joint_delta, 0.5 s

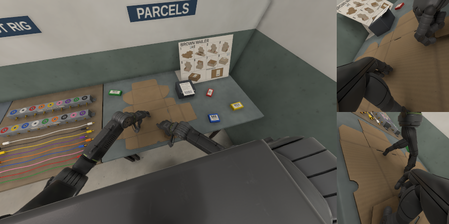R joints -6 25 -36 115 11 -51 8, 375 -58 11, 9 7 -99, 81 57 12, 26, tips 14 13 90, 13 66 91, 5 37 62, -8 34 55, -18 32 50. L joints 22 25 -47 93 37 -53 -8, 471 43 13, 2 -2 -100, -64 76 -3, 81, tips 13 9 103, 18 -89 104, 3 -90 105, -11 -90 102, -24 -88 86. Torso joints 856. Base. Head -16 58. Camera 113 -18 662, 51 -14 -85, -27 -96 0

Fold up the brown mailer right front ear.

R583518489454593504455503t499497502i500500500m500499500r500500501l500500500 L501497497487503503495490t502497501m502505501 T499 B500500500
